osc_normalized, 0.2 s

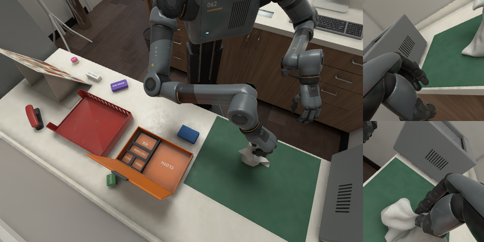R 600 -9 171, 1 1 -100, 69 72 1, 0, tips 17 38 122, 24 53 125, 6 55 125, -13 47 121. L 499 228 128, 18 -3 -98, -98 9 -18, 36, tips 17 -21 123, 26 -73 125, 6 -73 125, -15 -73 121. Base. Camera 747 -298 800, -45 5 -89, 22 97 -5

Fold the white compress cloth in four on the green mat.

[-0.092, -0.100, -0.133, 0.000, 0.000, 0.000, 1.00, 0.000, 0.000, 0.000, 0.000, 0.000, 0.000, 0.000, 0.000, 0.000, 0.000, 0.000, 0.000, 0.000, 0.000, 0.000, 0.000, 0.000, 0.000, 0.25, 0.000, 0.000, 0.000, 0.000, 0.000, 0.000, 0.000, 0.000, 0.000, 0.000, 0.000, 0.000, 0.000, 0.000, 0.000]
